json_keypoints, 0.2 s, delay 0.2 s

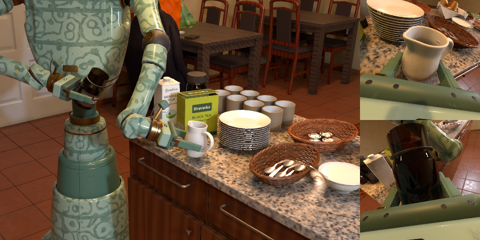R 344 137 1058, 15 96 -23, 99 -16 -1, 73. L 456 484 955, -20 92 -34, 98 21 0, 74. Camera 1774 534 1533, -93 -7 -36, -8 100 2
{"right": {"points": [326.0, 21.5, 1086.5, 298.7, 144.2, 1059.1, 390.1, 129.3, 1057.9]}, "left": {"points": [479.9, 373.9, 996.2, 502.0, 494.1, 955.6, 410.6, 474.4, 955.4]}}

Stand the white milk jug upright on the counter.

{"right": {"points": [325.3, 21.4, 1087.3, 302.8, 143.3, 1059.8, 384.5, 130.0, 1058.8]}, "left": {"points": [479.5, 370.2, 988.6, 500.1, 491.7, 954.5, 413.4, 474.2, 954.6]}}
